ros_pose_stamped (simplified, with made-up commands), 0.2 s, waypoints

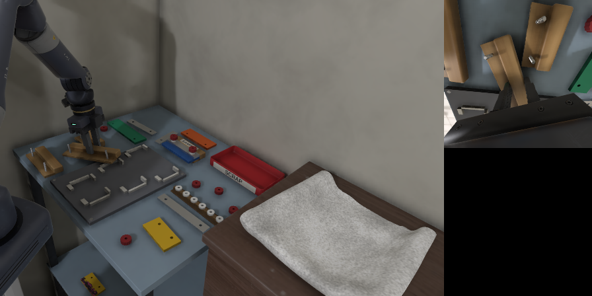R 465 -48 35, -2 -15 -99, 99 -13 0, 28. Camera -380 -543 652, 84 9 -53, 17 -98 10
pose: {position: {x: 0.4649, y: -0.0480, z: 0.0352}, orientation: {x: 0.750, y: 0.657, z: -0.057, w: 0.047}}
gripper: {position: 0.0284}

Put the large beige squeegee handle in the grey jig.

pose: {position: {x: 0.4653, y: -0.0487, z: 0.0411}, orientation: {x: 0.750, y: 0.657, z: -0.056, w: 0.048}}
gripper: {position: 0.0011}
